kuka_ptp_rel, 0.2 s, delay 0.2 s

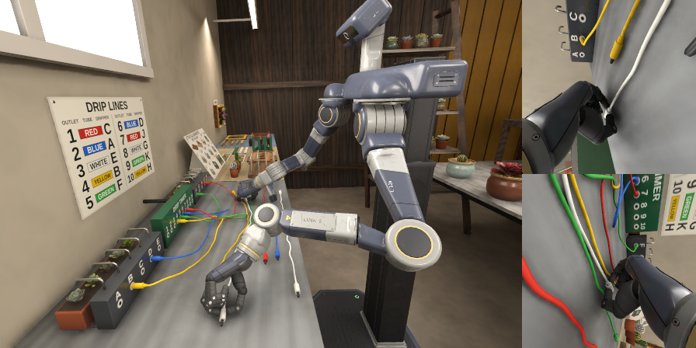R joints 53 38 -106 103 -17 -85 31, 473 -208 1, 16 -64 -76, 97 24 1, 4, tips 16 33 107, 18 62 108, 7 43 74, -10 40 66, -21 39 59. L joints 82 43 -101 97 -9 -68 21, 474 430 1, -3 66 -75, -100 -5 -1, 2, tips 17 -35 107, 18 -61 108, 7 -43 74, -10 -40 66, -21 -39 59. Torso joints 561. Base. Camera 366 846 458, 3 -95 -30, -100 -2 -4

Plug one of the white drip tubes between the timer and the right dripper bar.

R: PTP_REL {A1 0.05, A2 0.00, A3 -0.05, A4 0.05, A5 -0.02, A6 -0.01, A7 0.01}
R: SET_index({index_x 0.2, index_y -1.4, index_z 0.0})
L: PTP_REL {A1 0.05, A2 0.00, A3 -0.03, A4 0.06, A5 -0.02, A6 -0.02, A7 0.00}
L: GRIP(0.0)
L: SET_thumb({thumb_x 0.5, thumb_y -6.8, thumb_z -4.3})
L: SET_index({index_x 1.5, index_y 5.1, index_z -3.5})
L: SET_middle({middle_x 0.0, middle_y -0.4, middle_z -2.4})
L: SET_ring({ring_x 0.1, ring_y -0.4, ring_z -2.4})
L: SET_little({little_x -0.4, little_y 0.1, little_z -1.2})
